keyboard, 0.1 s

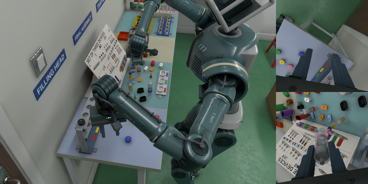R -18 702 983, -9 81 57, 12 58 -80, 25. L -94 666 502, 0 100 0, -98 0 -19, 37. Base. Camera 991, 0 69 73, 100 0 0

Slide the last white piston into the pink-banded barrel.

R> d8 r3 w19 k2 q1 l1 x10
